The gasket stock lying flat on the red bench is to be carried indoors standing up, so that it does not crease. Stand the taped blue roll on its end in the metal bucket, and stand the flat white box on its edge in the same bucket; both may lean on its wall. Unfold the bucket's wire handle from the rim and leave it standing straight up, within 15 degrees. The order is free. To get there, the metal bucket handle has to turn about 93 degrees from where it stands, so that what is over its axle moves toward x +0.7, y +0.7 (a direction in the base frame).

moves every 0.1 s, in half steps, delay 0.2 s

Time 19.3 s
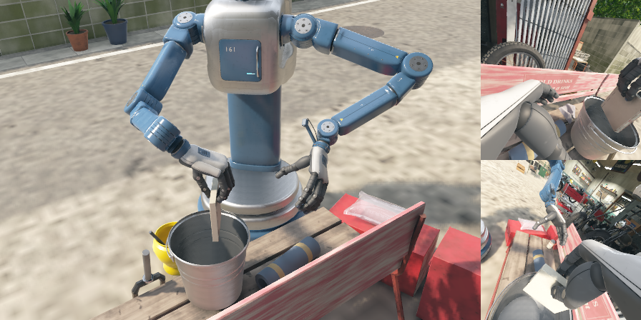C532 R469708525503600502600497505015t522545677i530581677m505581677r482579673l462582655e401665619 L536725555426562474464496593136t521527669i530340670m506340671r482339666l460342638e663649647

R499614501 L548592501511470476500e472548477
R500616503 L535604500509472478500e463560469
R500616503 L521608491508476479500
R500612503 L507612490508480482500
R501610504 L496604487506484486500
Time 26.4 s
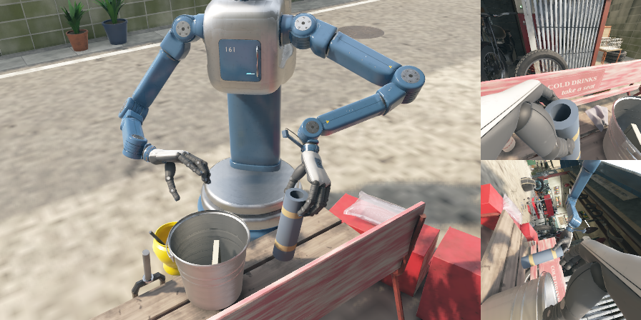C532 R443731570545559433587454517110t521501677i530632678m506632678r482633672l461633653e366713709 L536721540450582472452500588069t520481676i529391678m505392678r482395672l461395655e653653631

R486550526485502490500 L481380488500526503500e513446496
R491528514 L479380487499526501500e509448492
R497512506499502499500 L475380485500526503500e502456487
L465384483500526503500e494466479
L453392479500528503500e481474465
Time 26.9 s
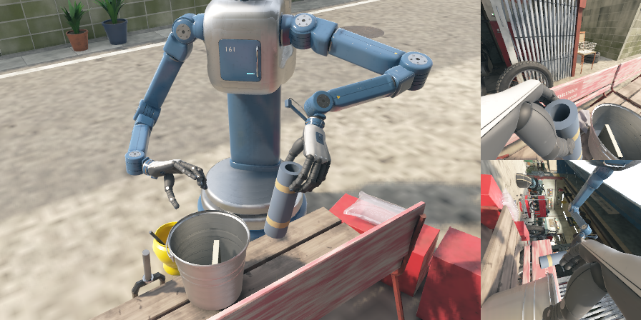C532 R441741576549546426583449522110t521501677i530632678m506632678r482633672l461633653e375720719 L530692537445582485473500596069t520481676i529391678m505392678r482395672l461395655e656640630

L431410474499528501500e462486445
L413430469499528501500t504486499i500509499e445498430
L398456467500526503500e432508422
L391474466500524503500e422514420
L386490467499520501500e415518421
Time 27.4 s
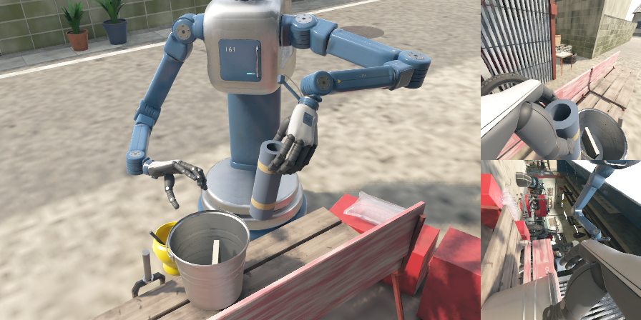C532 R441741575548547426583449522110t521501677i530632678m506632678r482633672l461633653e375720719 L509672530442581501500499600069t521482676i529391678m505392678r482395672l461395655e645637616

L386496467497518503500e412518427
L388500468497518503500e409518432
L389502467499518501500e403516435
L391502468499516501500e403514441
L398500470499514501500e408510449
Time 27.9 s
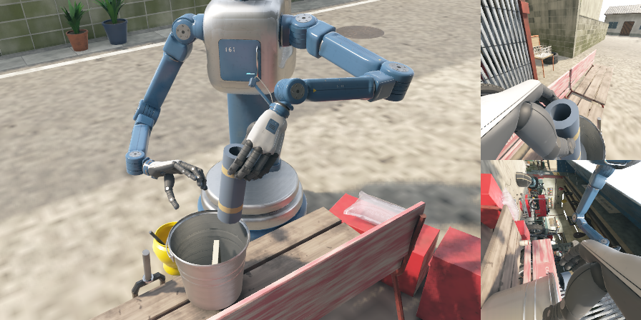C532 R441741576548547426583449522110t521501677i530632678m506632678r482633672l461633653e375720719 L483672523443581510517499599069t522482677i529391678m505392678r482395672l461395655e623640598

L410500475497512503500e416508458
L423500476497510503500e423506465
L438500481499508501500e437506474
L454498486499506501500e448504480
L475500494t501485499e472506491
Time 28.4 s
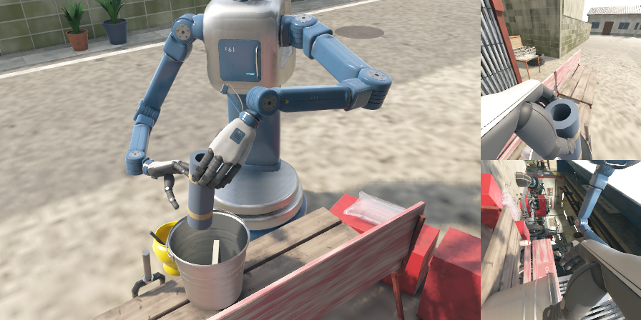C532 R441741576548547426583449522110t521501677i530632678m506632678r482633672l461633653e375720719 L460672517444581518529500596069t522482677i529391678m505392678r482395672l461395655e602641587

hold
hold
hold
hold
hold
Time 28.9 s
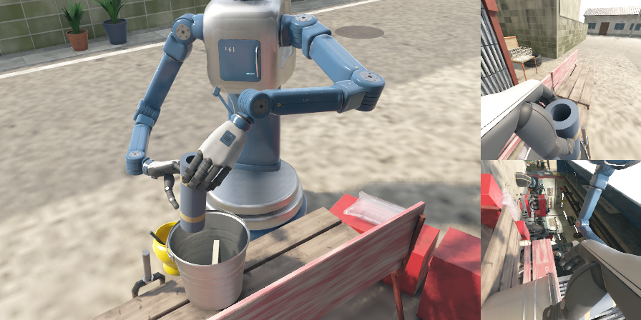C532 R441741576548547426583449522110t521501677i530632678m506632678r482633672l461633653e375720719 L457673516444581517530500595069t521482677i529391678m505392678r482395672l461395655e599641586

L501494501501500501500
R503498500
hold
hold
hold
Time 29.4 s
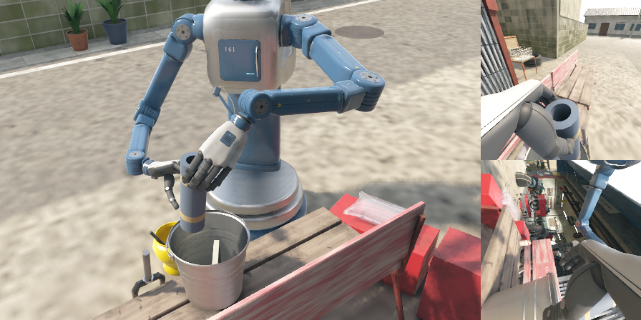C532 R441741575548547426583449522110t521501677i530632678m506632678r482633672l461633653e375720719 L457673516444581518530500595069t521482677i529391678m505392678r482395672l461395655e599642586

L496518504496500496500
L490544507493500490500
L480572511489500486500
L477582511488500484500e468524495
L478594512488502484500t504486499e466530496
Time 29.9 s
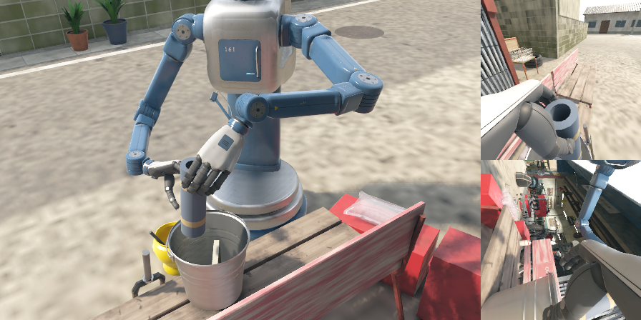C532 R441741575548547426583449522110t521501677i530632678m506632678r482633672l461633653e375720719 L454684516450586513530503595069t521481677i529391678m505392678r482395672l461395655e597644586

L484600509490500487500e466538499
L490606510493500490500e472548505
L494606505495500494500e476552509
L497608506t501485499m500504500e481554512
L500608506e483554514
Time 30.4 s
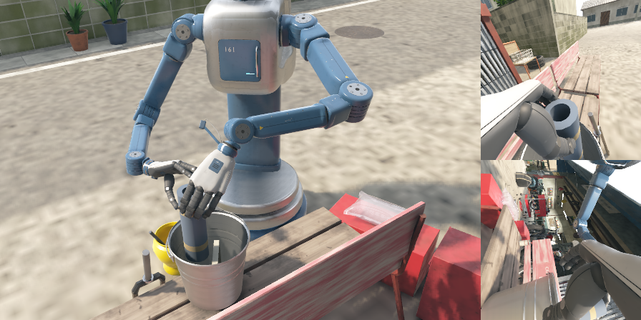C532 R441741575548547426583449522110t521501677i530632678m506632678r482633672l461633653e375720719 L451708517458591508532506595069t523482677i529391678m505392678r482395672l461395655e590654587

L504604504e481556515
L504598502e481550515
L503586503e480544514
L503570503e481538512
L503550503499498499500e484528509
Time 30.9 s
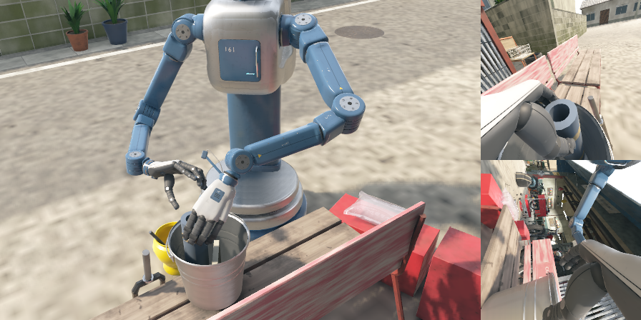C532 R441741575548547426583449522110t521501677i530632678m506632678r482633672l461633653e375720719 L451736518458591508532506595069t522482677i529391678m505392679r482395672l461395655e586666590

L504534502e486520505
L501514501e489512502
Le493506501
L503504503
Lt499486499m500504499
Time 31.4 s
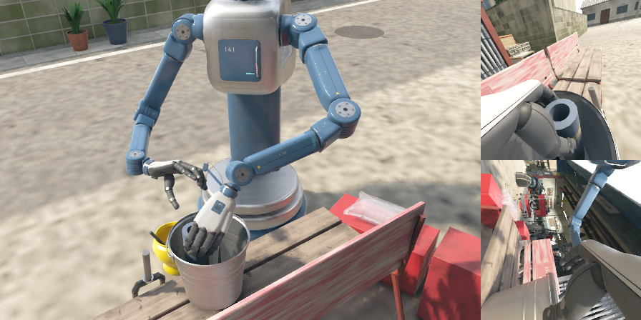C532 R441741576548547426583449522110t521501677i530632678m506632678r482633672l461633653e375720719 L451743518459591507531507595069t523481677i530391678m505392679r482395672l461395655e585671592

L504506502500500500500t499489499i500507499m500503499
L504504502t500496500i500502500m500501500
Lt500501500i500499500m500499500
Lr500499500l500499500
L504500502t499500500i500499500m500499500r500498500l500498500
L508484500t499500500m500499500
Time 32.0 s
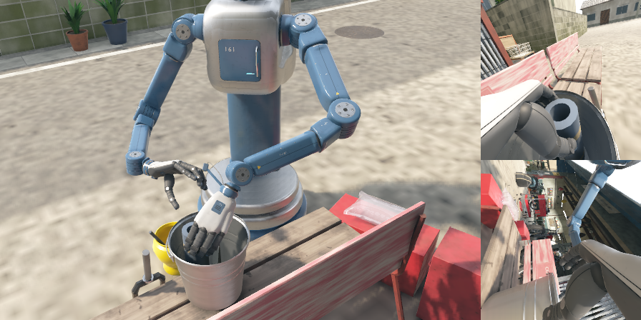C532 R441741575548547426583449522110t521501677i530632678m506632678r482633672l461633653e375720719 L451744518459591507531507595072t524484677i530389678m505391678r482395672l461395655e585671592

R503496500 L514464498t499502500i500497500m500497500r500496500l500496500
R506498495 L519440496t499504500i500493500m500491500r500491500l500491500e520466489
R509498489 L524422499t498507499i500490499m500488499r500486501l501489500e527456488
R512502483 L533408500t498508499i500490499m500488499r500486501l500484500e537450490
R512502481499500501500 L541400505t499507500i500492500m500492500r500489500l501490500e545448493
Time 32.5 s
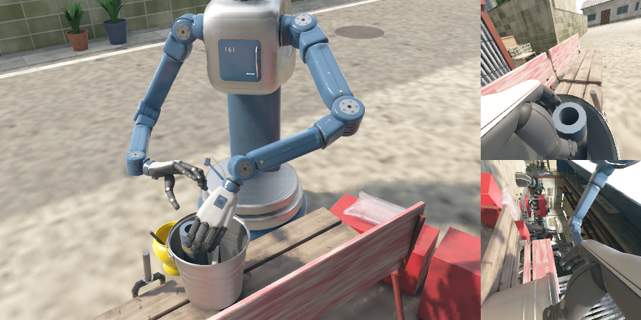C532 R442741574548547426583449522110t521501677i530632678m506632678r482633672l461633653e376720718 L455731517459591506531508595089t522490677i530380678m505380678r482382673l461383655e590666591

R515502478 L555404520t500502500e561450500
R516498476 L568416537r500497500l500496499
R518500475501500501500 L580438556t500498500l499496499
R516500474 L586458568l499497499
R516498474 L587472575
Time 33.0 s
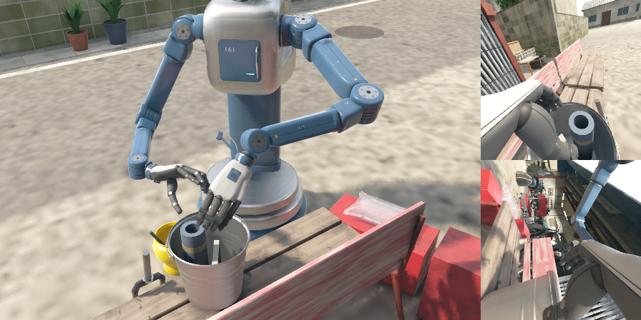C532 R445742568548547426583449522110t521501677i530632678m506632678r482633672l461633653e378721711 L469712523459591505530508595099t521494676i530374678m505374678r482373673l461371654e608655593

R518500475 L588476576e592474548
R516498476 L590476578e590470552
R515498481 L588474576e589466556
R513496482 L587476578
R512496483 L585478576
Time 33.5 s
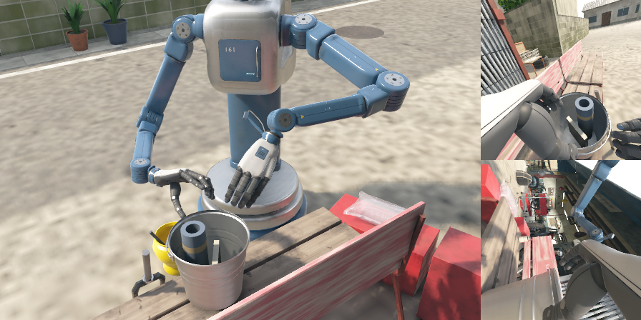C532 R450743561548547426583450522110t521501677i530632678m506632678r482633672l461633653e381722705 L494704543458591505530509595098t521493677i530374678m505374678r482373673l461371654e632649607

R510496485 L580480570
R507496487 L570480563
R506496489 L556482551
R506498492 L544488541
L525494523
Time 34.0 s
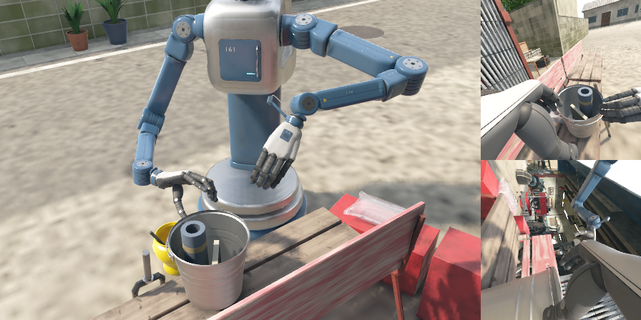C532 R452742557548547426583450522110t521501677i530632678m506632678r482633672l461633653e383722700 L512699559459591505531508595098t521493677i530374678m505374678r482373673l461371654e651642624

L508498512
hold
hold
hold
hold
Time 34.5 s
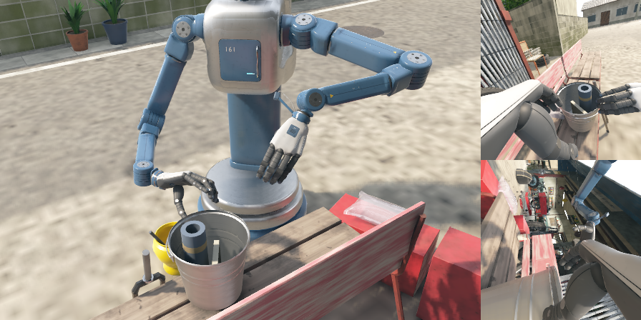C532 R452742557548547426584450522110t521501677i530632678m506632678r482633672l461633653e384722700 L514699561459591507531507595098t521493677i530374678m505374678r482373673l461371654e653640627

hold
R497498503
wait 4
R501498499
R503498497
R504496496
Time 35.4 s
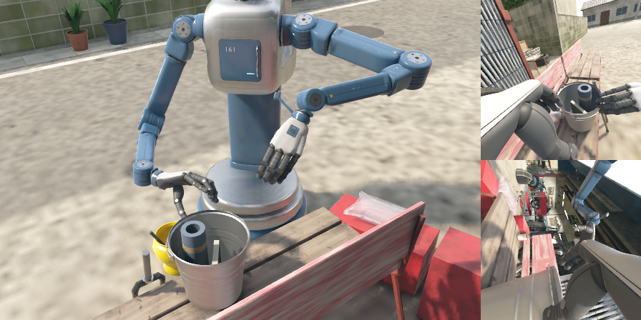C532 R452742557548547426584450522110t521501677i530632678m506632678r482633672l461633653e384722700 L514699561459591507531507595098t521493677i530374678m505374678r482373673l461371654e653640627

R502496496
R503498494
R503498494
R504498496
R502496496
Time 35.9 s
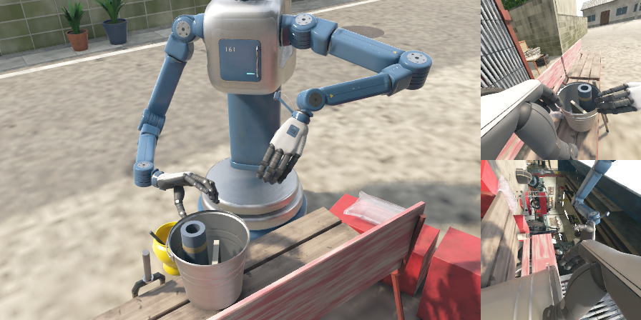C532 R454742555548547426584450522110t521501677i530632678m506632678r482633672l461633653e385722698 L514699561459591507531507595098t521493677i530374678m505374678r482373673l461371654e653640627

R503498497
R502496496
R503498494
R503496494
R504498496
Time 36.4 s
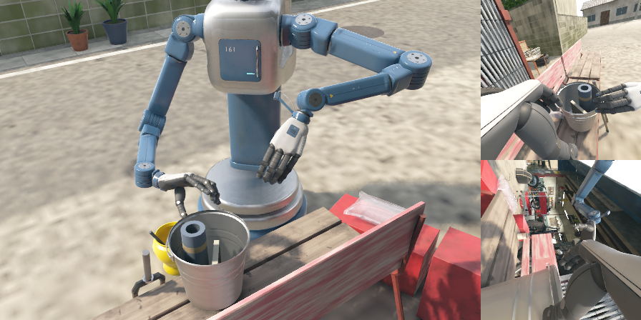C532 R454742553548547426584450522110t521501677i530632678m506632678r482633672l461633653e385722697 L514699561459591507531507595098t521493677i530374678m505374678r482373673l461371654e653640627

R503498497
R503498494
R503496494
R501492499
R500488503500498500500
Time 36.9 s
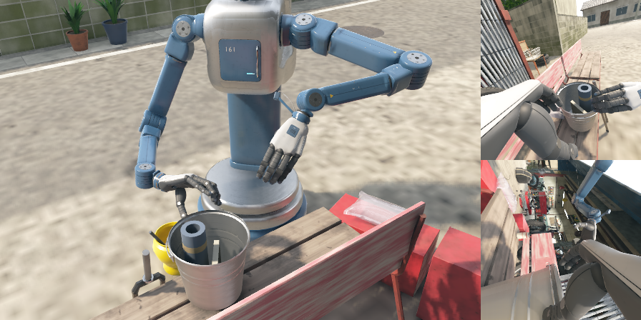C532 R455742552548547426584450522110t522500677i530632678m506632678r482633672l461633653e386722695 L514699561459591507531507595098t521493677i530374678m505374678r482373673l461371654e653640627

R498486504
R498486504
R499500501
hold
hold
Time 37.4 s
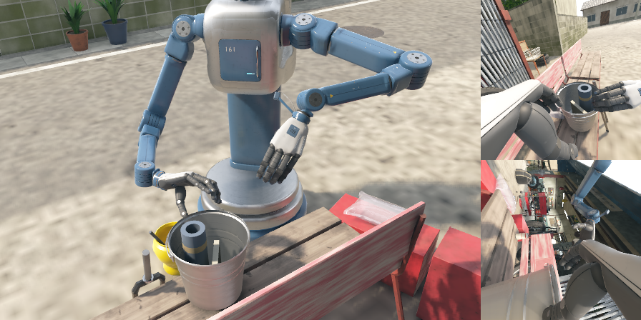C532 R455741552548547426583450522110t522500677i530632678m506632678r482633672l461633653e385722695 L514699561459591507531507595098t521493677i530374678m505374678r482373673l461371654e653640627

Rt499501500
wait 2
R500476503
R500456503
R499444501
R503442497503500503500t498502500
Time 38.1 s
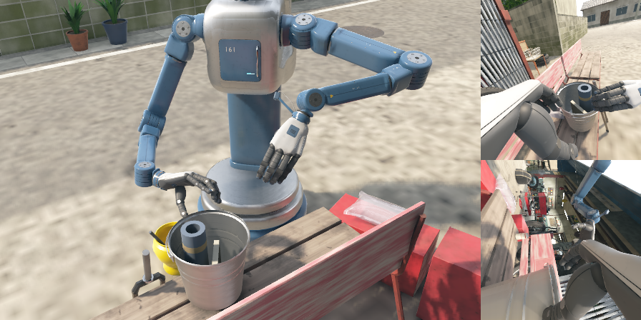C532 R455736552548548426583449522112t524498676i530632678m506632678r482633672l461633653e384722695 L514699561459591507531507595098t521493677i530374678m505374678r482373673l461371654e653640627

R513428482505500506500t494505500
R524416467508498509500
R533416453512498510500t496505500e473452410
R538418445517498512500
R544424436519500512500
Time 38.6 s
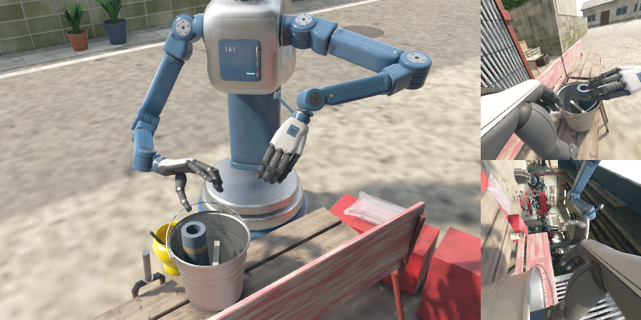C532 R460718545545557431587453518108t520503676i530632678m506632678r482633672l461633653e378714684 L514699561459591507531507595098t521493677i530374678m505374678r482373673l461371654e653640627

R547430431519500512500t500500501
R552440427519500512500
R552452427519500512500t501499501
R549468432517500512500
R540480443511500509500t501499500
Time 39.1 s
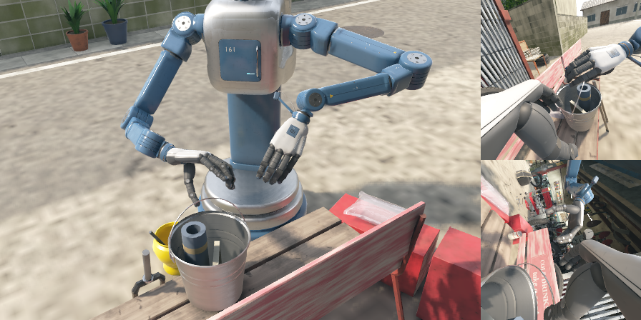C532 R472705526537573443592461510109t520502677i530632678m506632678r482633672l461633653e380699654 L514699561459591507531507595098t521493677i530374678m505374678r482373673l461371654e653640627

R524490467
R507496490501500501500t501499499
hold
hold
R485494522
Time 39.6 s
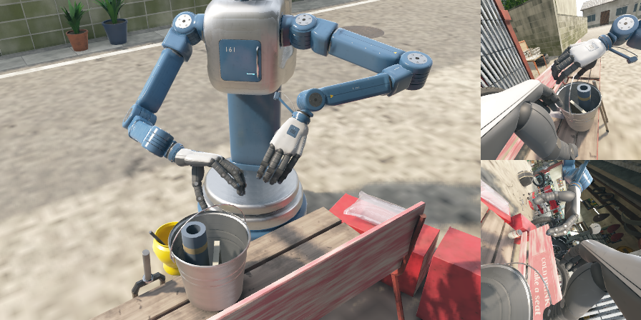C532 R476704520535577447593464508109t521501677i530632678m506632678r482633672l461633653e386692644 L514699561459591507531507595098t521493677i530374678m505374678r482373673l461371654e653640627

R470488544
R451482565
R440482576
R427482580
R421482580
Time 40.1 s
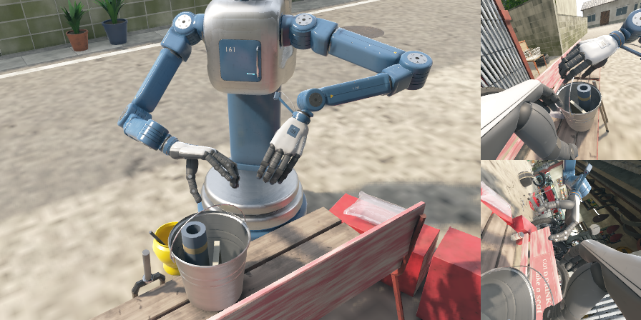C532 R468701532534577446593464508110t521501676i530632678m506632678r482633672l461633653e376694653 L514699561459591507531507595098t521493677i530374678m505374678r482373673l461371654e654640627

R417480578e430492569
R414480575e431486570
R419482568
R430486563
R443488551
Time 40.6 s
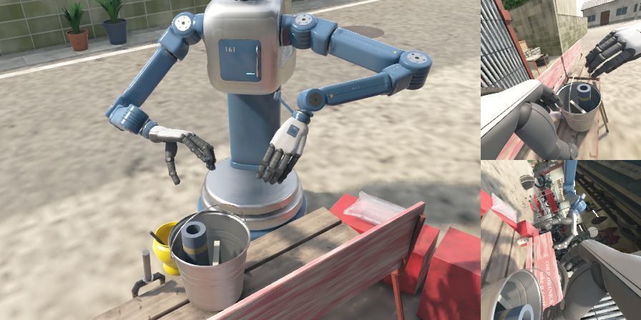C532 R448696551535576445593464508110t521501676i530632678m506632678r482633672l461633653e358693673 L514699561459591507531507595098t521493677i530374678m505374678r482373673l461371654e654640627

R456490538
R475494523
hold
hold
hold
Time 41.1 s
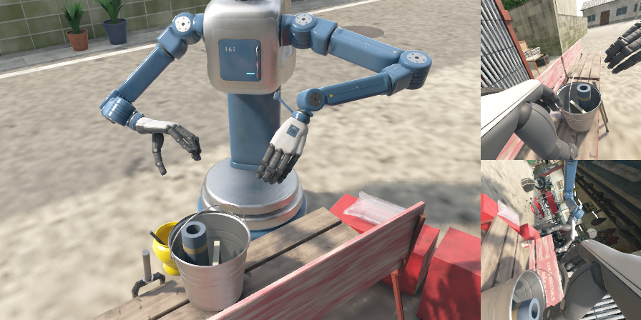C532 R438694559535576446593463508110t521501676i530632678m506632678r482633672l461633653e352691682 L514699561459591507531507595098t521493677i530374678m505374678r482373673l461371654e653640627

hold
hold
R499498501
hold
hold
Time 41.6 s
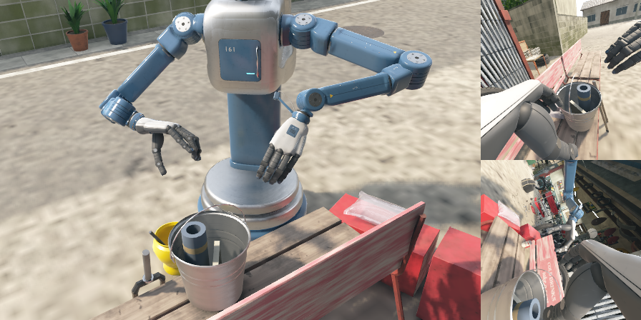C532 R438694559535577446593464508110t521501676i530632678m506632678r482633672l461633653e352691681 L514699561459591507531507595098t521493677i530374678m505374678r482373673l461371654e653640627

hold
hold
hold
hold
hold
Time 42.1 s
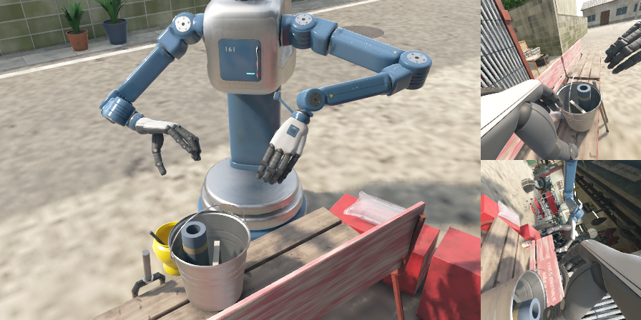C532 R438694559535577446593464508110t521501676i530632678m506632678r482633672l461633653e352691681 L514699561459591507531507595098t521493677i530374678m505374678r482373673l461371654e653640627

done
